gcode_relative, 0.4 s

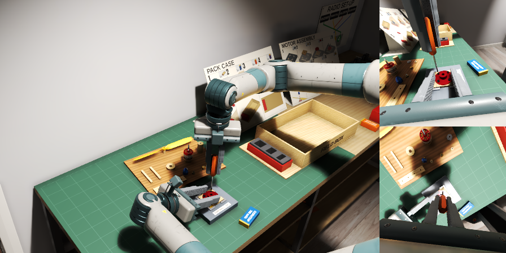R 549 -139 130, -1 0 -100, -96 -26 1, 20. L 547 -113 47, -47 -80 -37, -86 51 0, 45. Base. Camera 392 681 835, 23 -80 -56, -95 -31 5

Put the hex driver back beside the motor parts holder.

T1 G91 G1 X22.1 Y-47.3 Z45.9 A-0.2 B-0.2 C9.4 S0.0
T2 G91 G1 X0.1 Y0.2 Z7.4
